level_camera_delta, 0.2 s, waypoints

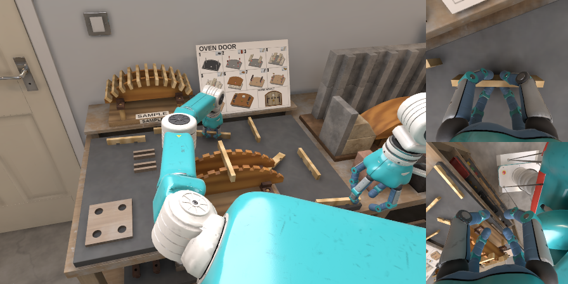R 344 476 392, -11 99 3, -91 -8 -40, 37, tips 0 -25 123, 25 0 123, 0 25 123, -25 0 123. L 16 721 918, 2 97 25, 77 -17 61, 19, tips 0 16 124, 17 0 124, 0 -16 124, -16 0 124. Base. Camera 1551, 2 64 77, 100 -3 0

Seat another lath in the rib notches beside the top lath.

R500500500i500500500m500500500r500500500 L500500500500500500481t500476483i466500475m500534474r532500474 B500500500
